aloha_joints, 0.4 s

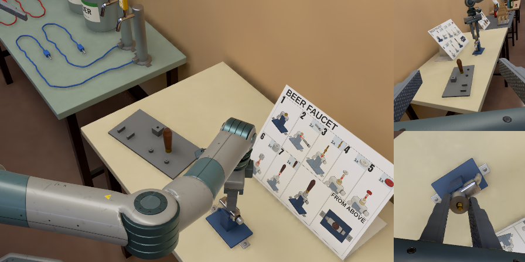R joints 92 53 -105 81 -87 77 -112, 661 -440 131, 0 0 -100, 65 76 0, 30. L joints -22 50 43 125 129 -69 122, 408 357 329, 43 -89 -15, -90 -42 -9, 128. Torso joints 806. Base. Camera 143 -991 1209, 40 55 -73, 81 -59 0
[-0.383, 0.869, 0.747, 2.174, 2.258, -1.206, 2.133, 1.00, 1.607, 0.931, -1.827, 1.420, -1.514, 1.346, -1.950, 0.23, 0.806, 0.000, 0.000, 0.000]

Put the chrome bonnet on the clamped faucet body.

[-0.383, 0.869, 0.747, 2.174, 2.258, -1.206, 2.133, 1.00, 1.612, 0.931, -1.825, 1.422, -1.514, 1.354, -1.949, 0.16, 0.806, 0.000, 0.000, 0.000]
